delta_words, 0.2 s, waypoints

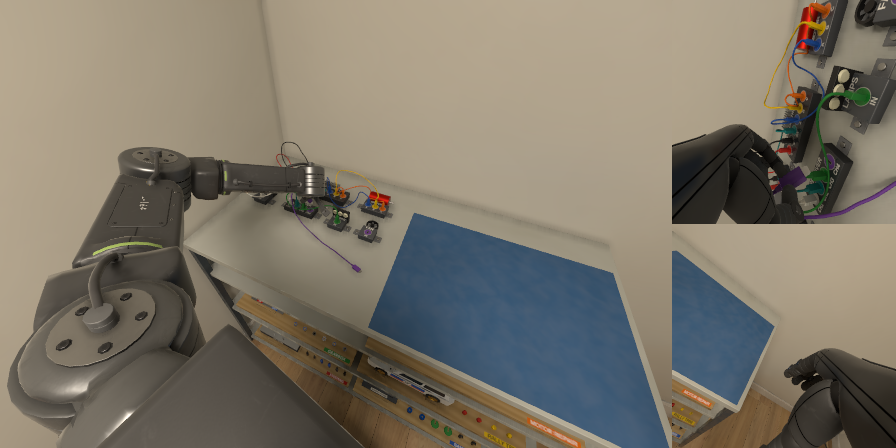R 510 312 -96, 0 100 0, 59 -1 81, 81, tips 13 -10 103, 18 89 104, 3 90 105, -11 90 102, -24 88 86. L -92 506 607, -52 81 28, -51 -3 -86, 4, tips 15 -27 91, 15 -48 92, 5 -38 52, -9 -36 47, -18 -35 43. Base. Head 37 46. Camera 622, 0 72 70, 100 0 0

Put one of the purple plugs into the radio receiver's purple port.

R right 0t500500500i500500500r500500500 L left 18 down 34 away 35 tipaway 6 ccw 2 tipleft 7 close 3t501490495i502509495m500500500r500500500l500500500 B500500500
